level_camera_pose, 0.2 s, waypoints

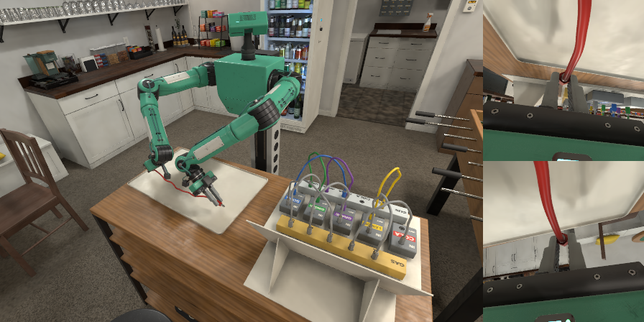R -490 715 992, -56 69 46, -64 -1 -77, 14. L -136 712 733, 58 70 -41, 57 1 82, 14. Base. Camera 775, -3 57 82, 100 5 0
R377679498444569546436499423014 L466678433558570459557501582014 B500500500

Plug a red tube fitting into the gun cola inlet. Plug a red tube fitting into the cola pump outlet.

R382664502465583543422500437000 L462664433543584467559501581000 B500499500
